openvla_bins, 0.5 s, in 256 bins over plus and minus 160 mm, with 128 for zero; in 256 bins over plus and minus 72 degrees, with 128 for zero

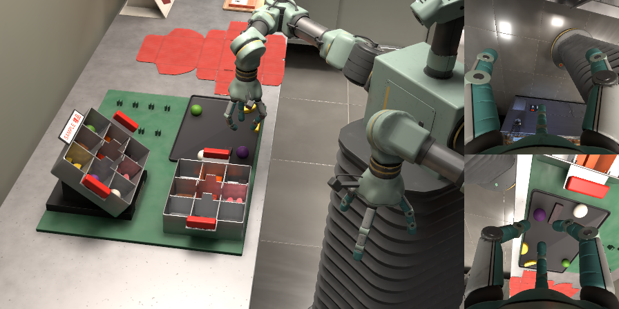R 31 -90 2008, -5 81 58, -92 -26 29, 42, tips 0 -30 147, 25 15 146, -25 15 146. L 279 150 1419, -4 81 59, -54 -52 66, 142, tips 0 82 147, 71 -41 147, -71 -41 147. Base. Camera 1259, 4 -81 -59

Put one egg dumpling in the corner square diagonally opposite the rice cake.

136 76 221 126 153 147 76 128 128 128 128 128 128 128 128 128 128 128 128 128 128 128 255 128 128 128 128 128 128 128 128 128 128 128 128
